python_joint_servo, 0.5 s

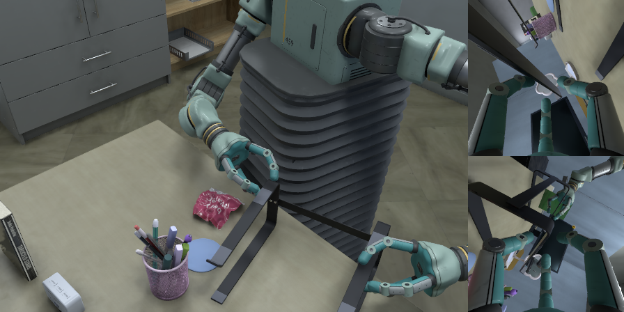R joints 36 2 -55 99 -115 58 128, 360 255 145, -16 97 -19, 5 20 98, 44, tips 0 -31 146, 25 14 147, -26 14 147. L joints 88 114 -135 99 19 58 19, 310 538 133, 92 -38 -10, -12 -3 -99, 43, tips 0 30 146, 25 -15 147, -25 -15 147. Torso joints 324. Camera 763 854 803, -38 -68 -63, -88 48 1
right.servo_j([0.628, 0.037, -0.960, 1.732, -2.015, 1.013, 2.227])
right.gripper.move(0.044)
right.move_thumb(0.000, -0.031, 0.146)
right.move_index(0.025, 0.014, 0.147)
right.move_middle(-0.026, 0.014, 0.147)
left.servo_j([1.541, 1.987, -2.357, 1.730, 0.334, 1.019, 0.331])
left.gripper.move(0.043)
left.move_thumb(0.000, 0.030, 0.146)
left.move_index(0.025, -0.015, 0.147)
left.move_middle(-0.025, -0.015, 0.147)
torso.move(0.324)

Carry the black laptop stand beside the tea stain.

right.servo_j([0.627, 0.014, -0.971, 1.708, -2.022, 1.004, 2.222])
right.gripper.move(0.031)
right.move_thumb(0.000, -0.025, 0.146)
right.move_index(0.018, 0.010, 0.146)
right.move_middle(-0.018, 0.011, 0.146)
left.servo_j([1.560, 1.966, -2.372, 1.739, 0.365, 0.989, 0.319])
left.gripper.move(0.023)
left.move_thumb(0.000, 0.024, 0.146)
left.move_index(0.019, -0.011, 0.146)
left.move_middle(-0.019, -0.011, 0.146)
